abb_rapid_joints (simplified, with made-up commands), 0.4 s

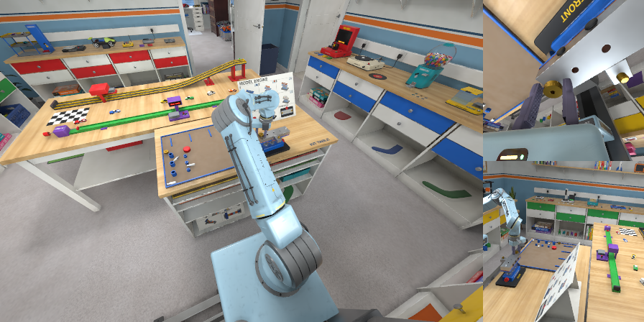R joints -11 57 -59 83 27 81 128, 615 -203 136, -1 0 -100, -43 -90 1, 33. Torso joints 470. Base. Camera 14 156 696, 62 -24 -75, -35 -93 0
MoveAbsJ [-10.9,57.4,-58.7,82.6,26.8,81.3,128.0], v10, fine, tool0;
g_MoveTo 33.2;
Set_torso [470.5];
Set_base [0.0,0.0,0.0];

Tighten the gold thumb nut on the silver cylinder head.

MoveAbsJ [-4.3,52.3,-44.1,79.7,17.0,74.4,88.5], v150, fine, tool0;
